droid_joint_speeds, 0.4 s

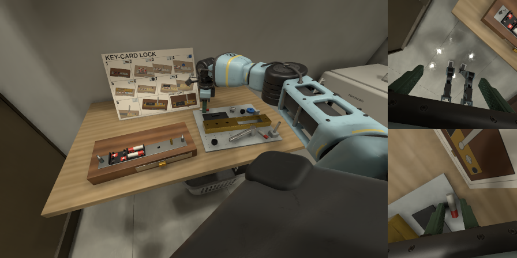R joints 122 48 -101 52 -83 82 -41, 626 -490 25, 0 0 -100, 71 -71 0, 31. L joints 153 39 -88 113 -58 100 -103, 404 154 283, 0 0 -100, 0 -100 0, 110. Torso joints 343. Base. Head -40 43. Camera 198 -54 449, 55 -47 -69, -65 -76 0

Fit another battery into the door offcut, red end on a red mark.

[0.00, 0.00, 0.00, 0.00, 0.00, 0.00, 0.00, 1.00, 0.00, 0.00, 0.00, 0.00, 0.00, 0.00, 0.00, 0.00, 0.000, 0.000, 0.000, 0.000, 0.00, 0.00]
